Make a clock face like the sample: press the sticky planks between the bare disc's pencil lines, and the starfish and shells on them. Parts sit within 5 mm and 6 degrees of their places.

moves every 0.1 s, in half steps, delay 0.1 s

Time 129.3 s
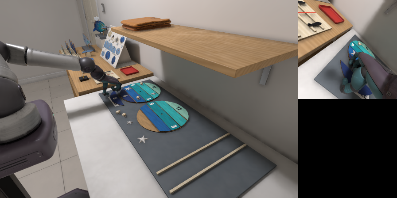C531 R445620467500600500579500562031t515515608i516579608m506544574r490540566l478539560e348540417

R501510496
R500506498
R499502496
R497500493
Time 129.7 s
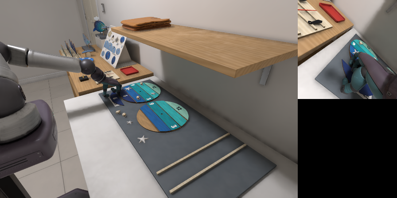C531 R445622467500600500579501562031t515515608i516579608m506544574r490540566l478539560e348541418

R494500491502498500500
R491500486t500500499
R488500481500496498500
R484498478500494498500t501499500
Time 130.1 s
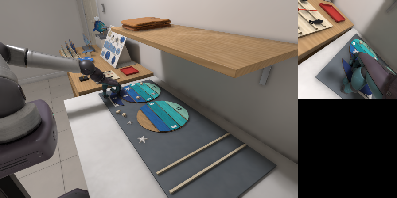C531 R444623466499600500578500562031t515515608i516579608m506544574r490540566l478539560e347541417

R483498476500494500500t500499500e481504486
R481500475500494500500
R483502476i501495500
R484502478500496500500
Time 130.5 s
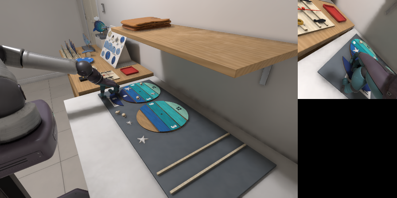C531 R442622463500600500576500564033t516515607i515582608m506544574r490540566l478539560e344541415

R489498483500496502500i501494500
R492494490i500493500
R498484491i500492499
R504476491
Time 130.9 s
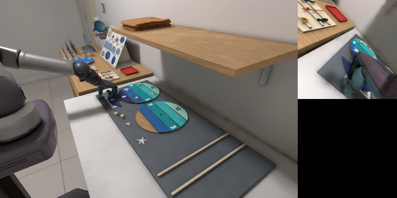C531 R440622461500600501575499566033t516515607i515581609m506544574r490540566l478539560e342541413

R516468483500502500500i500501500
R524468474i499503500e511486504
R532472466500502500500e511488506
R535478460500502500500i500502500e514496511
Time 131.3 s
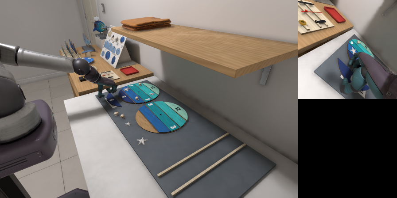C531 R441617458500600500575500566031t516515607i516577608m506544574r490540566l478539560e343537413

R532486466
R524492474500502500500
R514498484
R506500491
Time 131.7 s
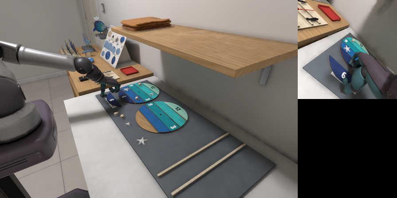C531 R447615453500600500576500565032t516515607i516579608m506544574r490540566l478539560e346537415

hold
hold
hold
R497510497500510500500
R493520496500520500500
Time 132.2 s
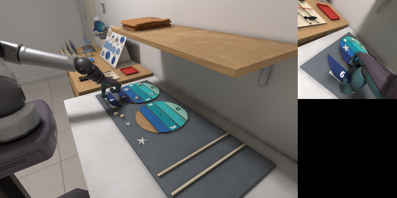C531 R447615452500600500576500565032t516515607i516579608m506544574r490540566l478539560e346537416

R489532496500526500500
R489536496500526500500e490498492
R491532496500518500500e499490496
R497522497e510482502
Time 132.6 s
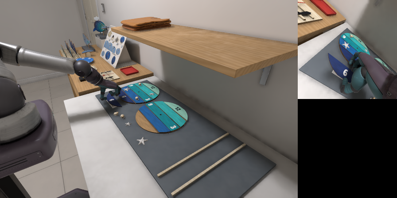C531 R446619451500600500584500554032t516515607i516579608m506544574r490540566l478539560e344537414

R500514498e510476502
R500508498e510478502
hold
hold
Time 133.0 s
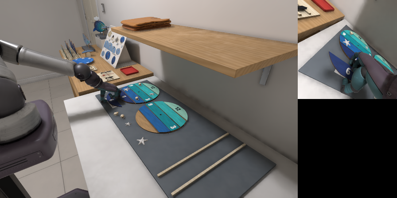C531 R446623451500600500586500551032t516515607i516579608m506544574r490540566l478539560e346534414

hold
Rt501505499i501494500
hold
hold
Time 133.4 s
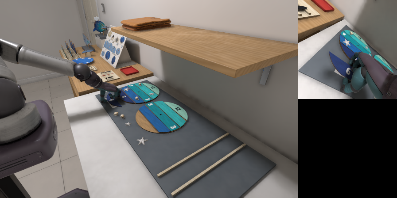C531 R445623451500600500586499551028t516517607i516577608m506544574r490540566l478539560e346533414

Rt501504500i501495500
Rt500499500i500499500
Rt500502500i500497499m500500499r500500499l501501499
Rt500503499i500496498m500500497r500500497l501501498
Rt500504499l501500497e506490501
R500498498m500500497r500500497l500500497e510478500
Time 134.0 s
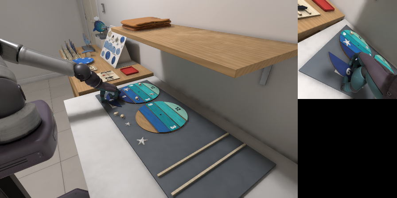C531 R445623451500600500586500551024t516519606i516574607m506544572r490540564l479539558e346533414

Rm500500497e514472501
R500496498i501495499m500500497r500501498l500501498
Rt500504499m500500497r500501498l500501498e508480500
R500496498t500505499i501494499m500500497
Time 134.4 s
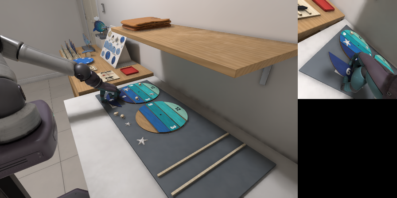C531 R445623451500600500586500551024t516520606i517574607m506544568r490541561l479540555e348529415

R500494498t500506499i501493498r499501498l500501498
R500494498t500507498m500501498r499501498l500501498
Rt500508497i501491497m500501498r500501497l500501498
hold
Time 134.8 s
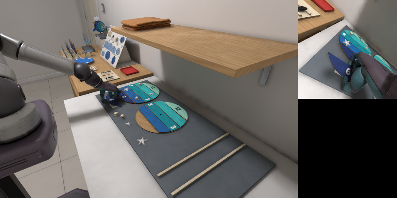C531 R445622451500600500586500551025t516520607i517573608m506544565r490542559l478541553e349527414

hold
R500490498t500507498i501492498m500500498r500501499l500500499
R500480498
R503466497t500506498i501493498
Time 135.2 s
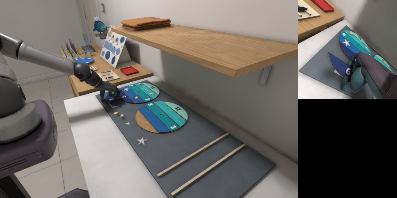C531 R445621451500600500586500551025t516520607i516573608m506545563r490542557l478542551e349527414

R506456491
R522452474500502500500t500505499e508468490
R538456455i501494498e516474499
R562468429e535486518
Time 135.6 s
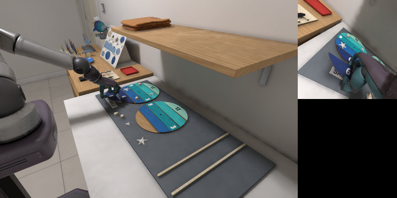C531 R447614449500600500586500551025t516520607i516573608m506545563r490543556l478542551e350521412

R580480411500502500500m500500501e552498535
R594490395e569514551
R601496391500504500500e585526561
R601500389e603530563
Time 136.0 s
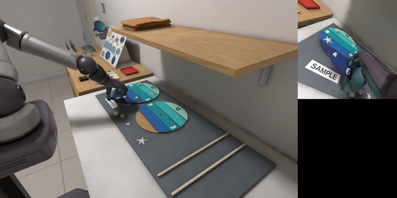C531 R461611434500600500587500550025t516520607i516573608m506545563r490543556l478542551e358520417

R602502387500504500500e618532562
R600506386e635534555
R597510390e645536547
R586516402500502498500e636536535
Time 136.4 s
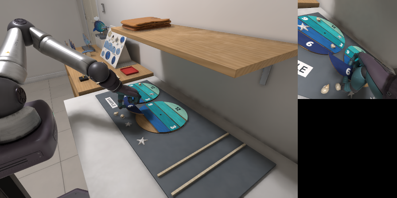C531 R478612415500600500588501548025t516520607i516573608m506545563r490543556l478542551e377526428

R573518417e620532521
R549516443e583522512
R530512463500502500500e554518505
Rm500500501r499500501l501500501
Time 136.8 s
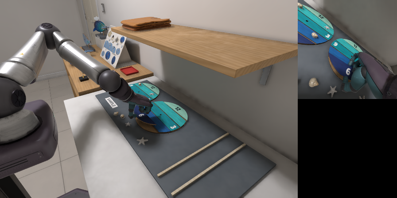C531 R490615402500600500588500547025t516520607i516573608m506545563r490543556l478542551e399531432

hold
hold
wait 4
R498506498
R497514497
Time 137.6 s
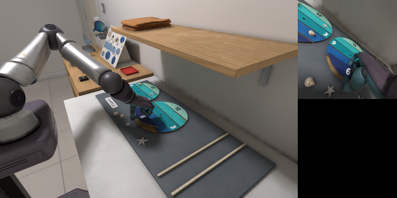C531 R491615401500600500588500547025t516520607i516573608m506545564r489543557l478542552e402532433

R497520497500498500500
R497524497
R497520497
R498518500
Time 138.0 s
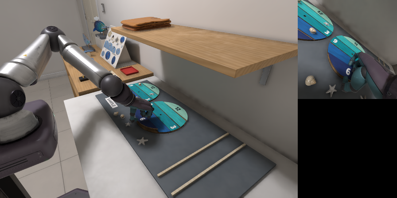C531 R491619401500600500588500547025t516520607i516573608m506545564r489543557l478542552e402534433

R498512500
Rt500503499i501496499
R498502498t500501500i500499500
Rt500499500i500501500
Rt498497500i499504500
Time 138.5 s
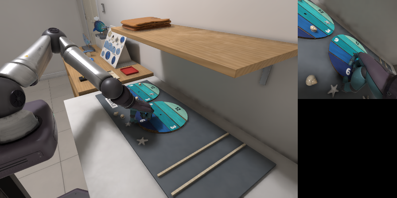C531 R490621401500600500588500548025t516519607i517573608m506545564r489543557l478542552e403536433

Rt499495501i499505500
hold
R500500498t501498500i500504501
hold
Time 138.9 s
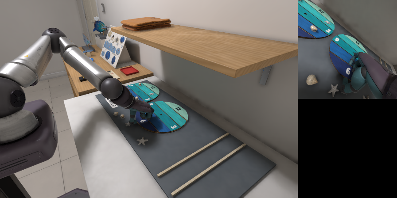C531 R490621401500600500588500548031t515515608i516577607m506545564r489543557l478542552e403536433

hold
Ri499503501
hold
Ri499503501
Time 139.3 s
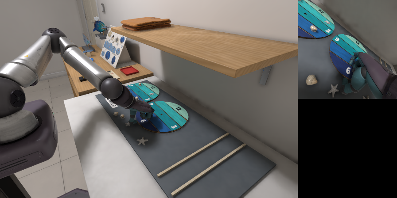C531 R490621401500600500588500548032t516515607i516578608m506545564r489543557l478542552e403536433

Ri499503501
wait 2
R500498498i499503501m500499504r500500502l500499502
R500496498m500500506r500498506l501497503
R504494499500498500500m500500506l501498504
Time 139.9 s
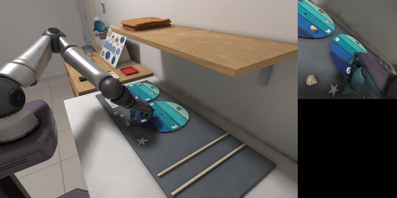C531 R490621401500600500588500548032t516515607i516579608m506544565r490543558l478541553e403536433

R506498501i500501501m500500505r500500503l501499503
R506504501m500499504r500500502e506512501
R502510500i500498500r500500502l500500502
R500512498r500499503
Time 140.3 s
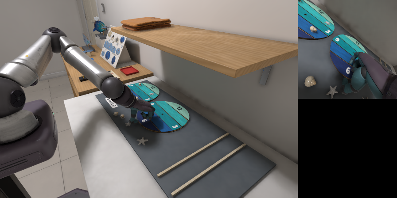C531 R491620402500600500587500548033t516515607i515580609m506544573r490541563l479539557e404536433

R498510498r500500501l500500502
Rt500505499i501495500r500499501
hold
Rt500505499i500495500
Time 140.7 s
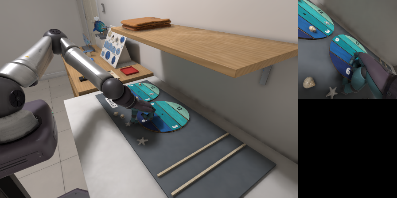C531 R492621402501600500588499548030t516516607i516578607m506543574r490541566l479539559e404537434

Rt501504500i501496501
Ri501496501
Rt500499500i500500501
Rt500502499i500497500m500500499r500500499l500500499
Rm500500497r500500497l501501498
Rt500503499i500496500l501500497
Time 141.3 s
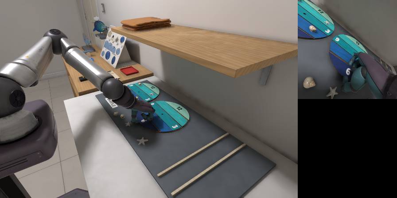C531 R492621402501600500588499548024t516520606i517574607m506543573r490540565l478539559e404537434

Rm500500497r500500497l501500497
R497502497m500500497l500500498
Rr500501498
R497500497l500501499
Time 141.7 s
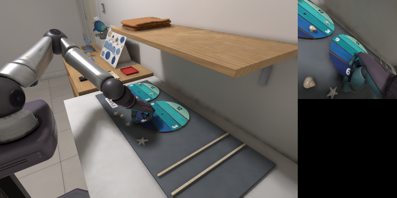C531 R492621402501600500588499548024t516520606i517574607m506543569r490540562l479539555e404537434

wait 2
R499498496
R499496496
R499492496
R498490498t500505499i501495499m500501499r500501499
